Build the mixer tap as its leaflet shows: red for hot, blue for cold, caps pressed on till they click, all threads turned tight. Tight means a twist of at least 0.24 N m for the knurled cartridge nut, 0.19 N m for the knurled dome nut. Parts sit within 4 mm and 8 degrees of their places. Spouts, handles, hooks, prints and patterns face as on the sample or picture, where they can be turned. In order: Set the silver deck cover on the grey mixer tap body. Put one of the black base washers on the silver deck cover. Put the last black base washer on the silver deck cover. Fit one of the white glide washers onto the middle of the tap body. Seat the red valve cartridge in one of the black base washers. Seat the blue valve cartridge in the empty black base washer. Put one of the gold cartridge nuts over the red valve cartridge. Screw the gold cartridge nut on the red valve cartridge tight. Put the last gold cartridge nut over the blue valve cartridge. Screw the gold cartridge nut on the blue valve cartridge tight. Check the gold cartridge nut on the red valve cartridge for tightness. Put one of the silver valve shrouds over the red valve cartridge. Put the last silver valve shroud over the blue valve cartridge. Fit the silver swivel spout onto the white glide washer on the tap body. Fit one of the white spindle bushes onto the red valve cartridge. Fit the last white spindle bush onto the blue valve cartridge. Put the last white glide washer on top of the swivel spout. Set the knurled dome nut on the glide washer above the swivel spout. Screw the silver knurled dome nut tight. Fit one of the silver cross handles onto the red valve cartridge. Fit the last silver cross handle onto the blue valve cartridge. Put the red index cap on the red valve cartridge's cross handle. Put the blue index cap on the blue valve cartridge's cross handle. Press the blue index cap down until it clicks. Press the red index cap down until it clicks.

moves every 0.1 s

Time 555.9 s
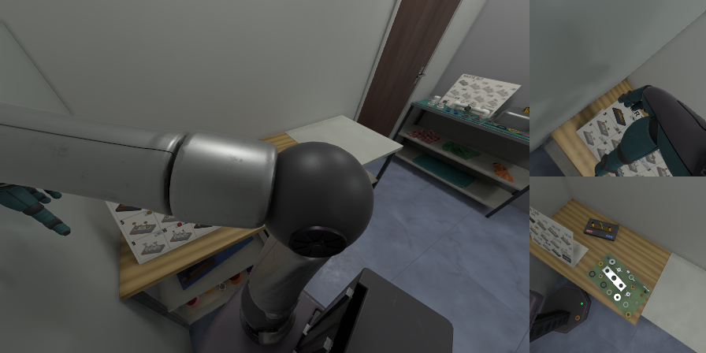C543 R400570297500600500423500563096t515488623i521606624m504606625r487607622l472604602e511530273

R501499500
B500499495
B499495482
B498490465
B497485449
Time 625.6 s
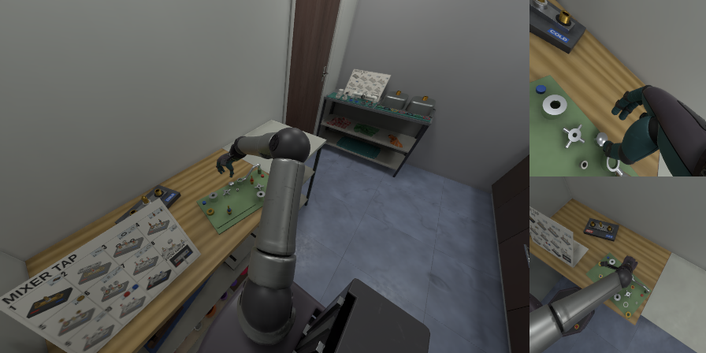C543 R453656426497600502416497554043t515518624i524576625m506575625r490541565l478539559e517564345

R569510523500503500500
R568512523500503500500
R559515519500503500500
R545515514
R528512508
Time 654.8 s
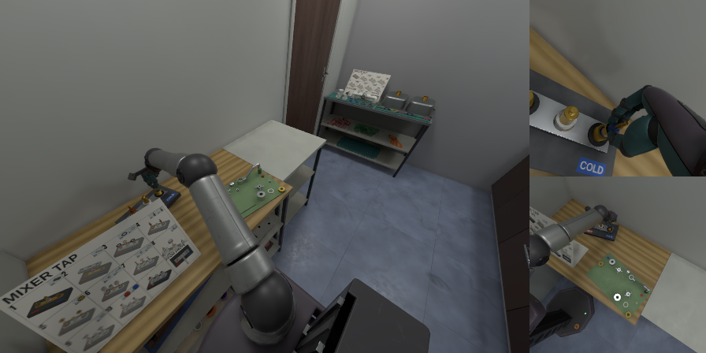C543 R366661409497600501413497550008t515534624i524556625m507557624r490543556l478542551e458582343

R500506499
R501505499t502511497i498491497
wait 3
R501503499
hold
hold
R501503498
hold
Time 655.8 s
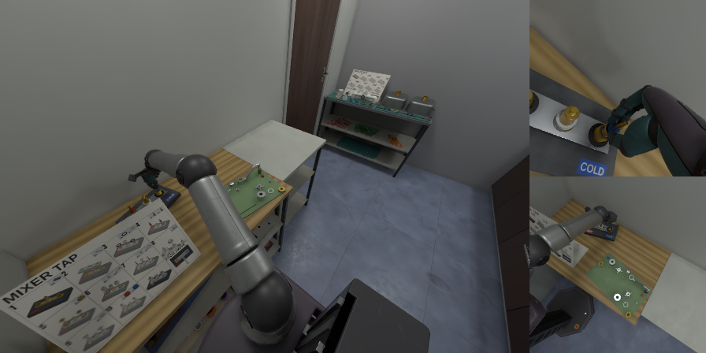C543 R366662409497600502413496550008t515533624i524556625m507557624r490543556l478542551e457582343

R502503498
R503503498
R503503499
R503503500
R503503501499500500500
R502503501
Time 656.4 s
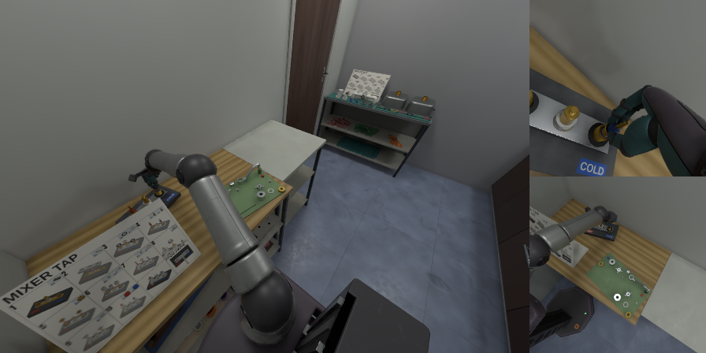C543 R366662409497600502413496550008t515534624i524556625m507557624r490543556l478542551e457582343

R501503500
R500503499
R499503499500500500500
R500503498
R500503497
R501506498
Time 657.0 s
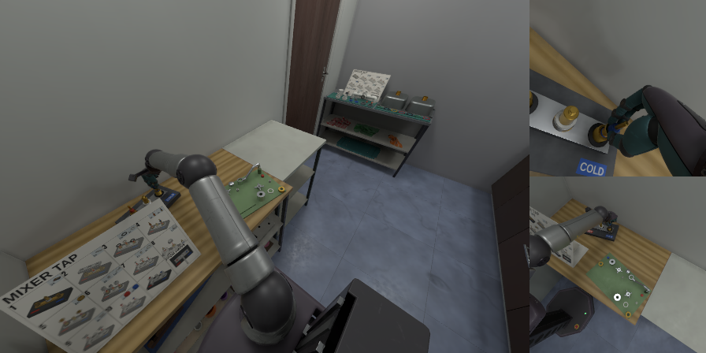C543 R366663409496600502413496550008t515533624i523555625m507556624r490543556l478542551e457582344

R501509498
hold
hold
R502509499
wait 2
R502501499
R502495499
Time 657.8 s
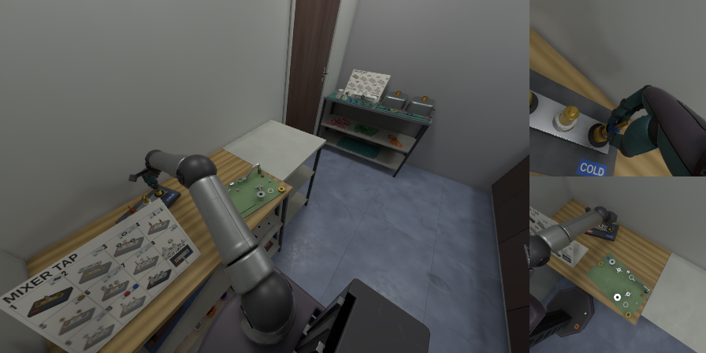C543 R365663409496600502413496550008t515533624i523555625m507556624r490543556l478542551e457583344

R502494499
hold
R501494499500500500500
hold
R501495499
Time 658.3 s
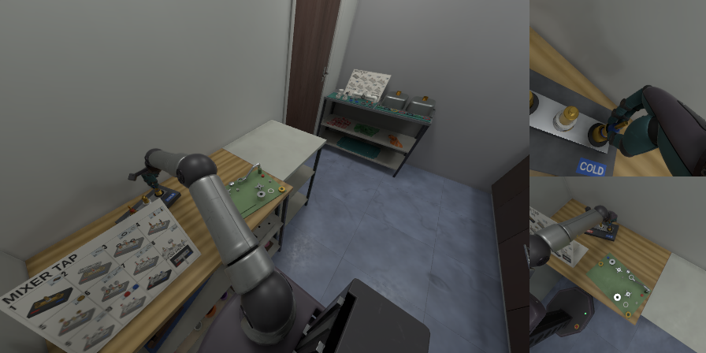C543 R366661409497600501413496550008t515533624i524556626m507557625r490543556l478542551e458582343

hold
hold
R501500499
R502501498499500501500t503511497
hold
R502501499
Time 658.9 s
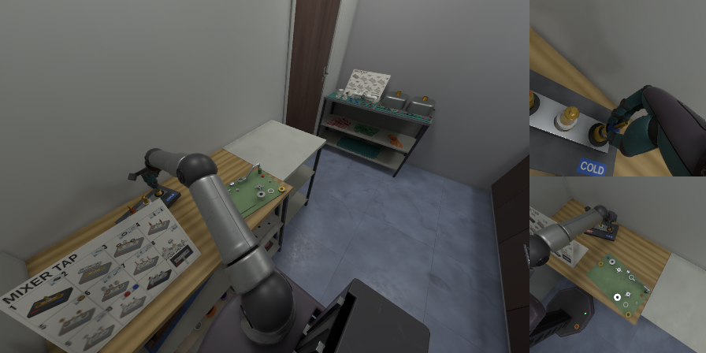C543 R366662408496600501413496550008t515533624i524556626m507557625r490543556l478542551e458581343

R501503499
R501505499
R501505499
hold
hold
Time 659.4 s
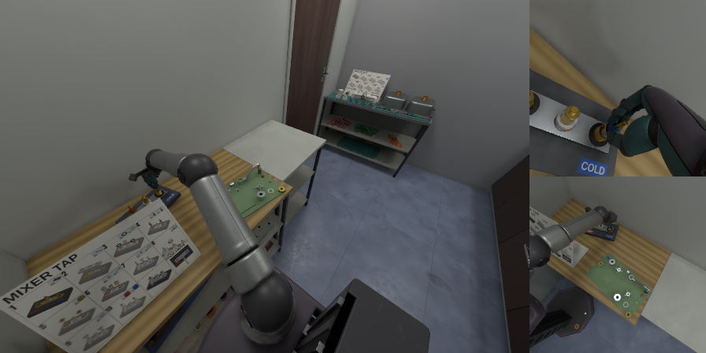C543 R366662409496600501413496550008t516533624i524556626m507557624r490543556l478542551e458582344

R501504499
R500505499
hold
R501505498
hold
R502505497
R503505498
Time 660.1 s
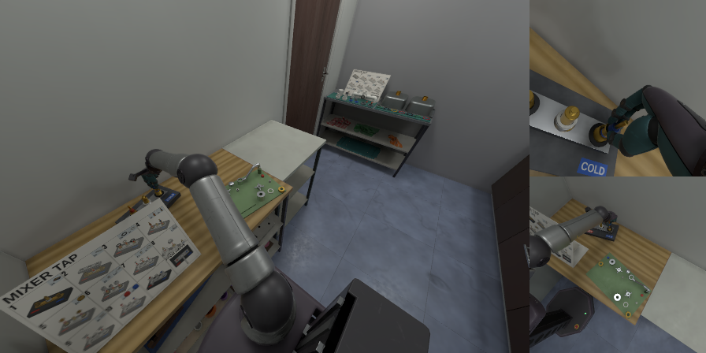C543 R366662409496600501413496550008t515533624i524556626m507557624r490543556l478542551e457582344

hold
R503505500
R502505500500500499500
hold
R501505500
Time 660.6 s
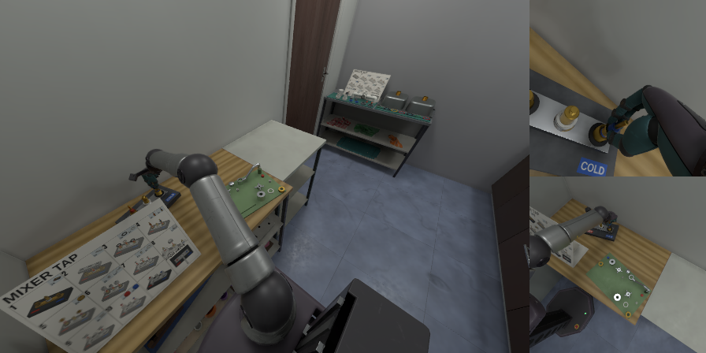C543 R366662409496600501413496550008t516534624i524556626m507557624r490543556l478542551e458582344

R500505500
R500505499
R500504498
R501504497
R502508497
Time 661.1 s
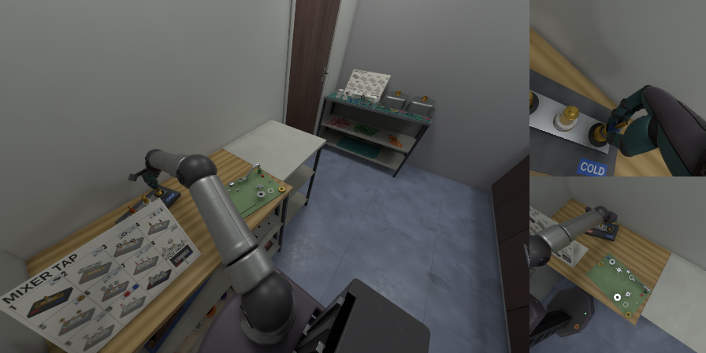C543 R366663409496600501413496550008t516533624i524556626m507556624r490543556l478542551e457582344

R502513498
hold
Rt501511496i499493497m499497499
R502513498
hold
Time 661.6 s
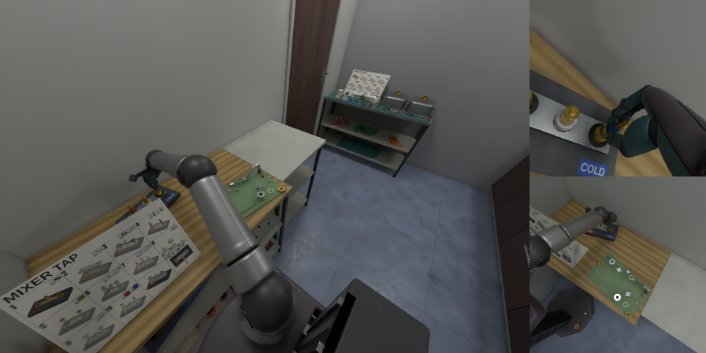C543 R365663409496600502413495550007t515533624i524556625m506556624r490543556l478542551e457583344

hold
R502503498
R502495498
R502493498
Rt501511497i498493498m500496499
hold
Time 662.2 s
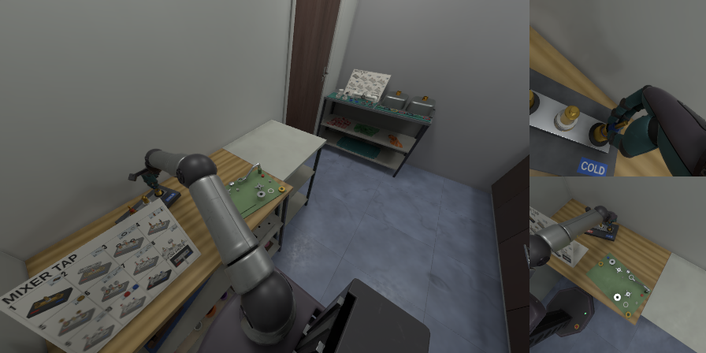C543 R366662408497600501413497550008t515534623i524556626m506557625r490543556l478542551e458582343

hold
hold
hold
R501501500
R502502500500500501500
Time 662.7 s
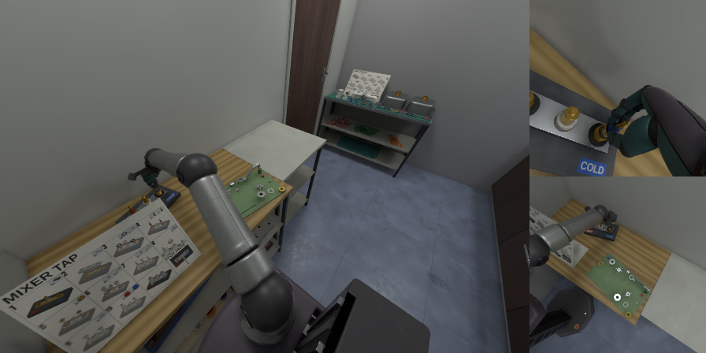C543 R366661409497600501413497550007t515534623i524556626m506557625r490543556l478542551e458581343

R502504500
R502505500
R501505499
R501503499
Rt501510497m500495497
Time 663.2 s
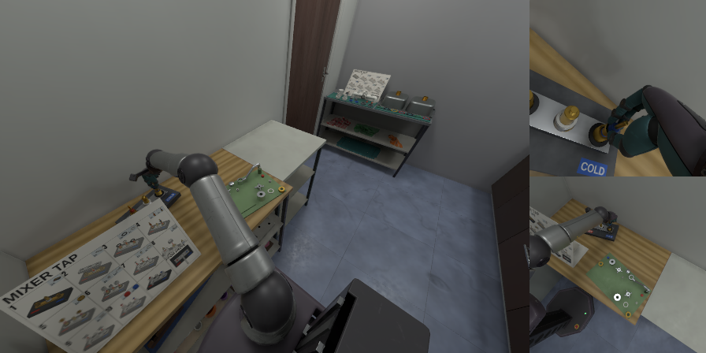C543 R366662409495600501413495550007t515534623i524556626m506557625r490543556l478542551e458582344

hold
hold
R501503499
R501503499501499500500
hold
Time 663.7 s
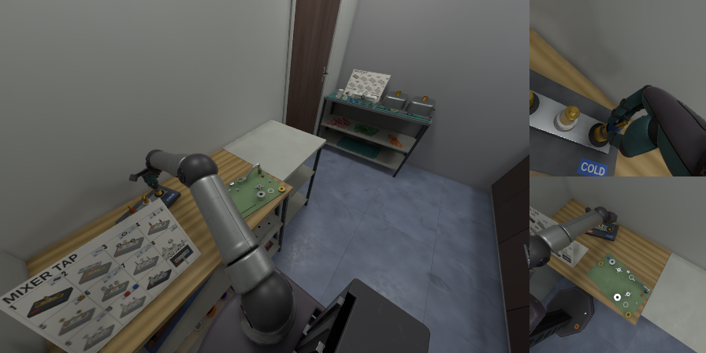C543 R366663409495600502413495549007t515534623i524556626m506556624r490543556l478542551e458582344

R501503498
R502503498500500500500
hold
R503503498
R503503499
R503503500
hold
R502503501
hold
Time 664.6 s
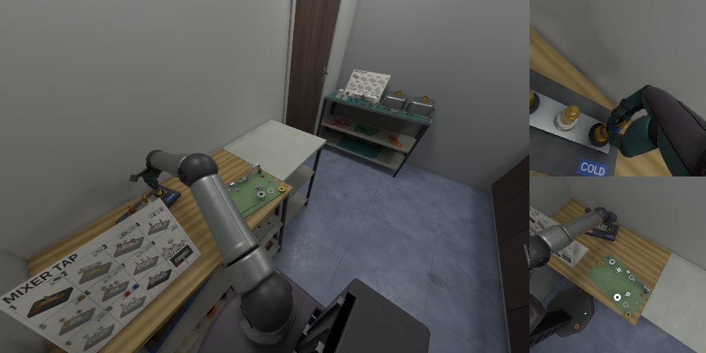C543 R366663409495600502413495549007t515534623i524556626m506557624r490543556l478542551e458582344

R501503500
R500503499
hold
R501504498
R502510498
R502515499
R502517499
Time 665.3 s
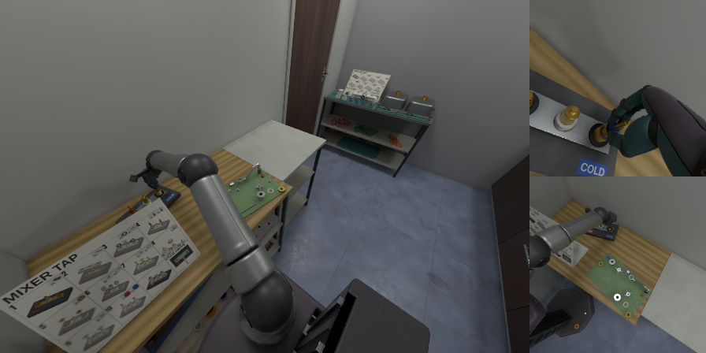C543 R366663409495600502413494549007t515534623i524555626m506556624r490543556l478542551e458582344

hold
Rt501511497m500496499
hold
hold
R502505499
R502495499498500498500
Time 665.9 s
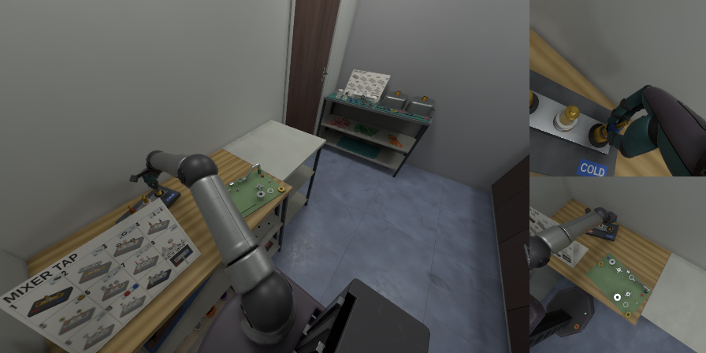C543 R365663410495600502413494549007t515534623i524555626m506556624r490543556l478542551e457583345

R502493499
hold
hold
hold
hold
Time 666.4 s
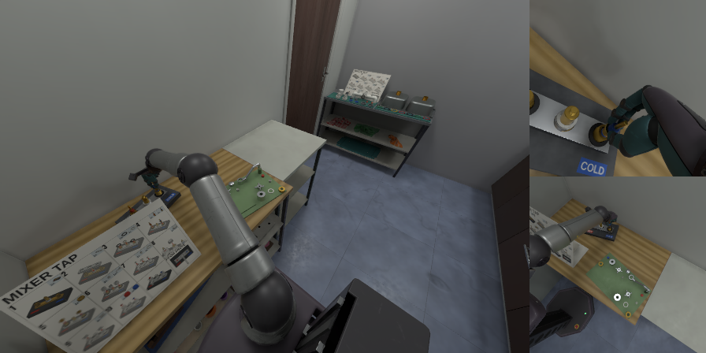C543 R366661409496600501413496550007t515534624i524556626m506557625r490543556l478542551e458581343

hold
R501501499500500501500t502514496i498492497m500494497
R501502499500500502500t503522492i497487495m499490495r500500501
R501504499t503525490i497486494m499488494
R501505499t503526489i497484493m499487494r500501500
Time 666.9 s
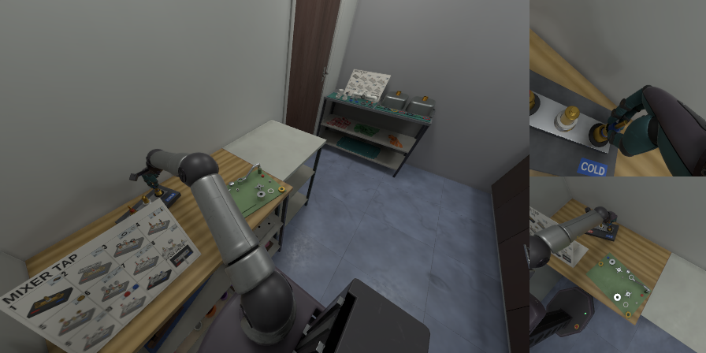C543 R366662408494600501413495550006t515535624i524556626m505556624r490543557l478542551e459581344

R501508499
R501510499
R501513499i494484493m501490495
R501517499
R501521498
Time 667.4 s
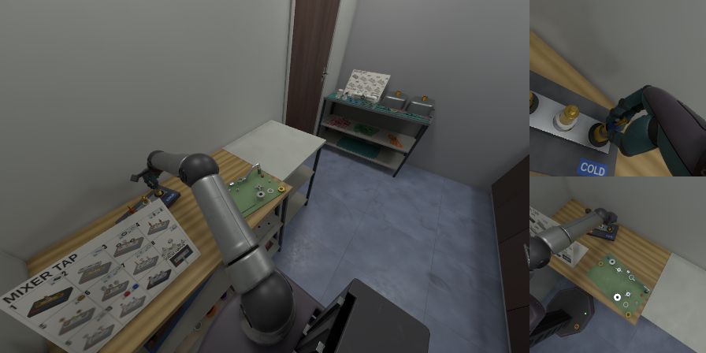C543 R366663409493600502414493550003t516536623i527555626m505554624r490543556l478542551e458582345

R501524497i494485494
R502528496
R502530496
R503532495
R503533495
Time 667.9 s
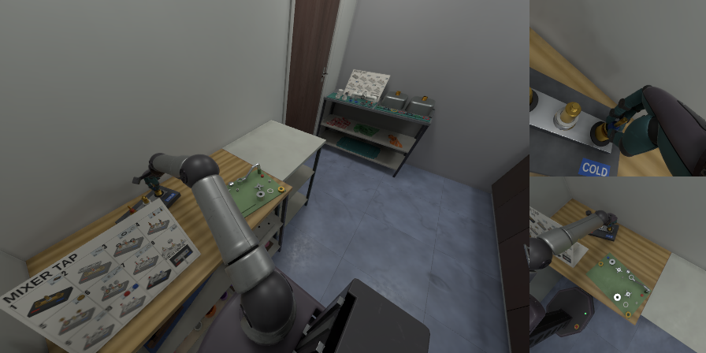C543 R365666410492600502414492550003t516537623i527556626m506554624r490543556l478542551e457584346

R503533494
R503532494
R503529494
R503526494
R501514496
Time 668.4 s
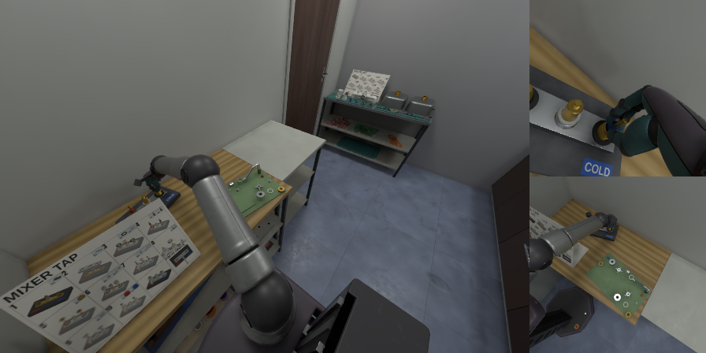C544 R366669409491600503414491550003t516536623i527555626m506554623r490543556l478542551e459586346

R500501497
R499499498
hold
R500499497
R500499497
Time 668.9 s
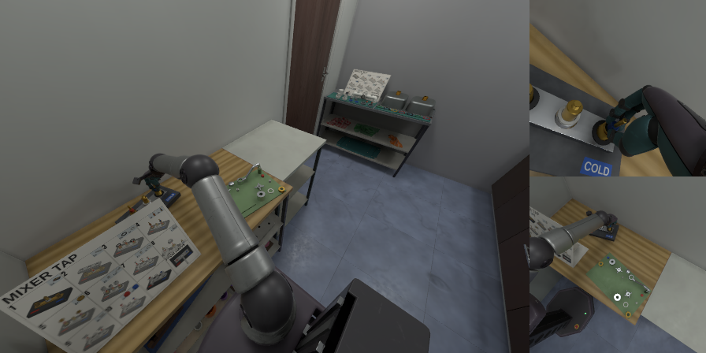C543 R366667409494600501413494550004t516536623i527555626m506554624r490543556l478542551e458584345

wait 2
Rt501513496i496492498m500495498
Rt500499500i500499500m500499500
Rt500498500i500502500m500502500
Rt500496500i501505500m500504500
Rt500492500i500511499m500510500r500499502l500499501
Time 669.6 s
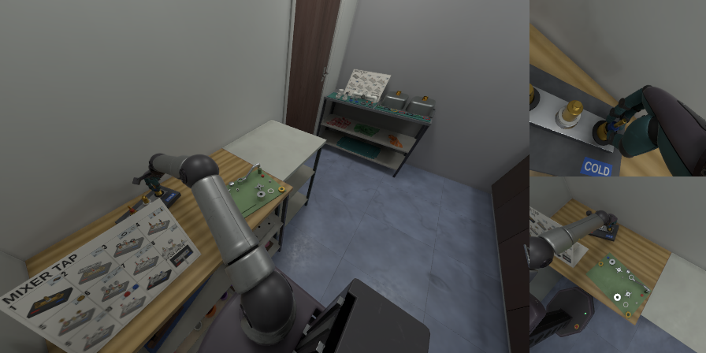C543 R366667409494600501413494550008t516534623i527557626m506556624r490543556l478542551e458584345

Rt499492501i499511499m501512501r500498506l501497503
Rt499496501i498506499m501509501r500499504l501498505
Ri497501500m500503501r500497504
R501494500r500498504l500500502
R501485500m500499500l500500502
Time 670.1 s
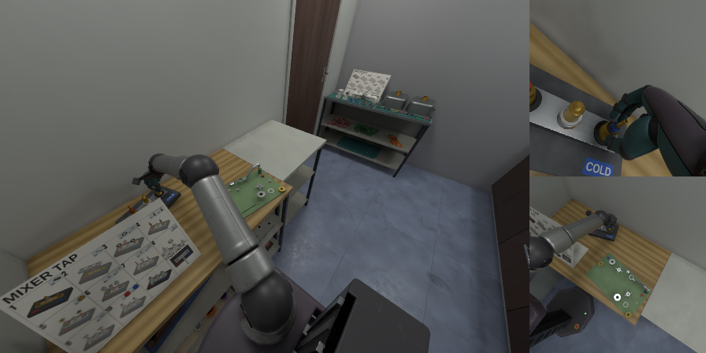C543 R366667408494600501413495550026t515527624i524567626m506567626r490540563l479539556e458584345

R501475500
R501470499r500501502l500500502
R501473499
R501481499l501500502
hold
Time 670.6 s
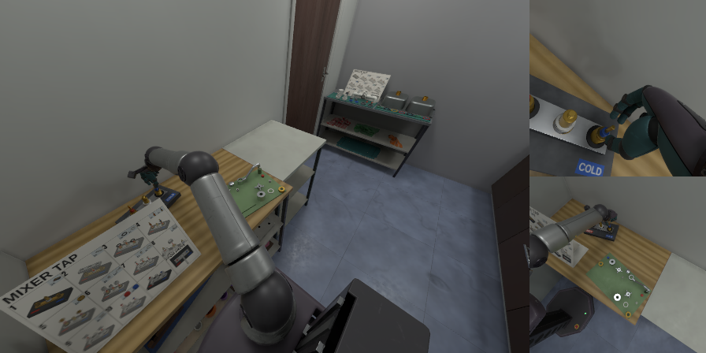C543 R366658408494600501413495550025t515527625i524567626m506567625r490540566l478539559e459579343

R501496500
hold
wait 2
Rt500499500i500502500m500499500
Rt499491501i498511502m499491494
Rt500477502i497525502m499481478
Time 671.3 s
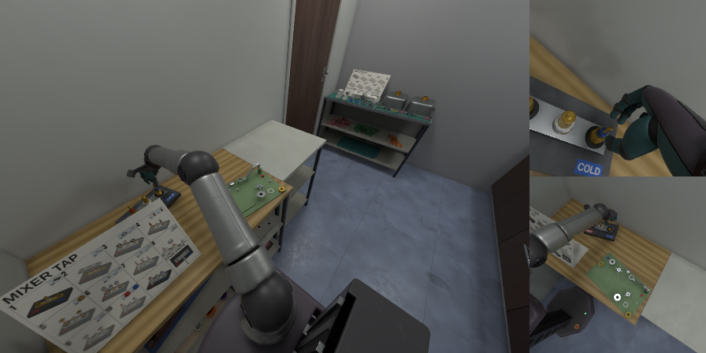C543 R366657408494600501413495550028t515524625i524571626m506564624r490540566l479539559e459579343

Rt500468499i494531499m500480462
Rt501471497i495526496m499487463
Rm500496477
Ri496505498m501500488
Rm501500494
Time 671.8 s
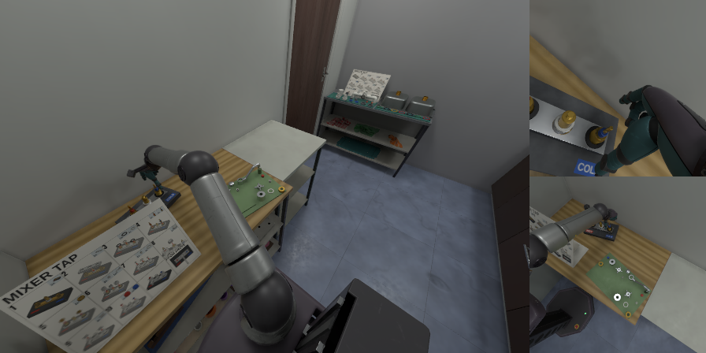C543 R366657408494600501413495550071t515488623i517605624m505543578r490540566l479539559e459579343

hold
R505497498500499500500t500511501i500489501
R511493496
R525490491500497500500t500514501i500486501
R544491485499495500500t500512500i500487500
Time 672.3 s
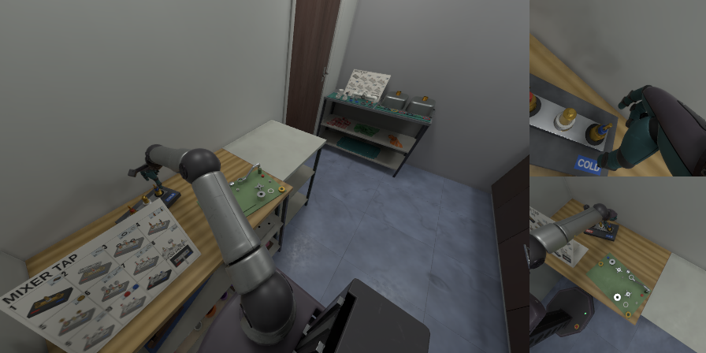C543 R369656408494600501413495549053t515500624i515593625m506543575r490540566l479539559e462576343

R559495480498492500500t500513500i500487500
R568499477498491500500t500512500i500489500
R571504475498491500500t500505500i500496500m500500499
R572507475498491499500t500513499i501488499m500500497r500500498l500500498
R571510475497491499500t500502500i500498500m500501500r500499500l500500501
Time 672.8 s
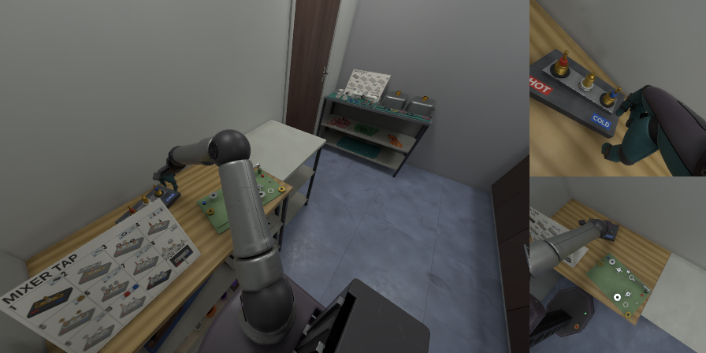C543 R393656399494600498408495539028t516516624i516576625m506543573r490540566l479539559e484564344

R571513475497491499500t500501500i500498500m500500501l500500501
R570516475497491500500i499504500r500500501l500500501
R569519475498491500500
R567524476498491500500
R564530477498491499500
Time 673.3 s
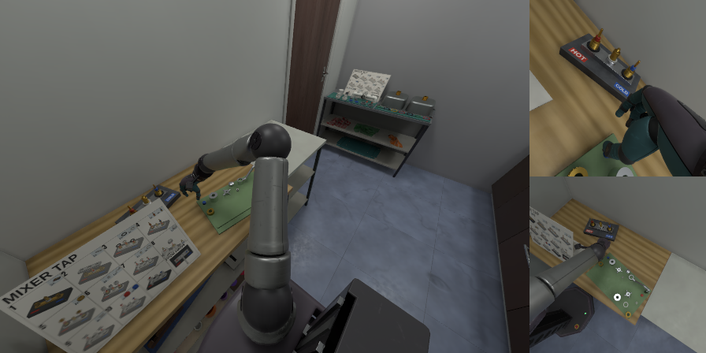C543 R420662390495600495404497528028t515517624i515576625m506543574r490540566l479539560e508561345

R554534481498492499500
R538532487
R522525492499496500500
R510515496
hold
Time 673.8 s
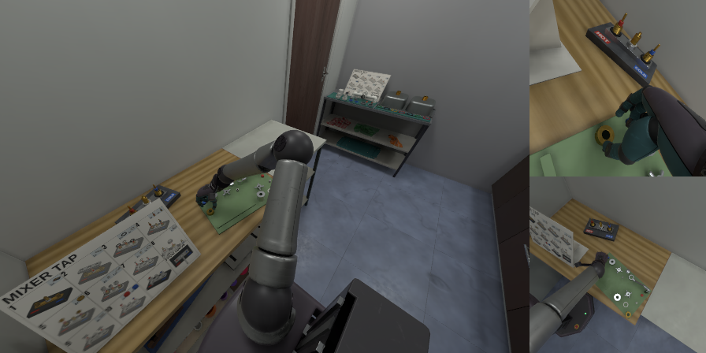C543 R433673384496600493402498520028t515517624i515577625m506543574r490540566l479539560e518566346

hold
hold
hold
R501503499
R501508500500501500500
R501516501
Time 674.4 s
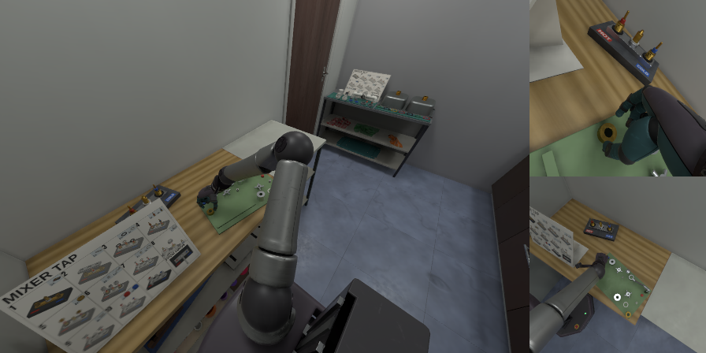C543 R436676385497600493402498521028t515517624i515577625m506543574r490540566l479539560e521568348

R501522501
R501522501
R501517500
R501510500
hold
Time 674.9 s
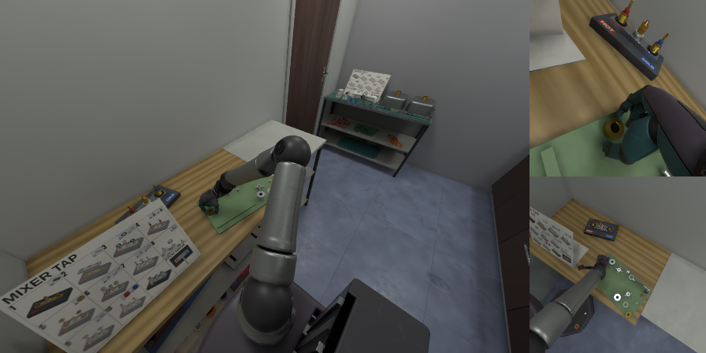C543 R433681384497600493402498520028t515517624i515577625m506543574r490540566l479539560e518572350

hold
hold
R500500499
hold
hold
hold
Rt499500500
R500499498
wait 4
Rt500505500i500496500
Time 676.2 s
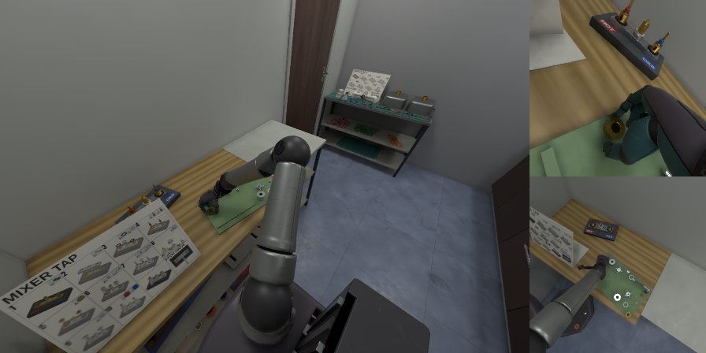C543 R433682384497600493402498521028t515517624i515576625m506543574r490540566l479539560e518572351

R500500500
Rt500505500i500496500
Rt500504500i500496500
Rt500504500i500496500
Rt500505500i500496500
Rt500505500i500496500
R500500499500500500500t500502499i500501500
Rt500507498i500495499m500500499r500500499l500500499
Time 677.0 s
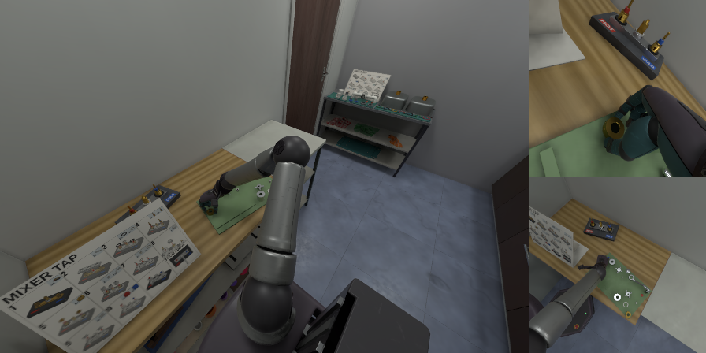C543 R433682385497600493402498521019t515523625i515570625m506543574r490540566l479539560e518572351

Rt501512497i501489497m500500497r500500497l500500497
Rt501515497i502485497l501500497
R501499499m500500497r500500497
R501496499i502487497m500500497r500500497l501501497
R501490499m500500497r500500497
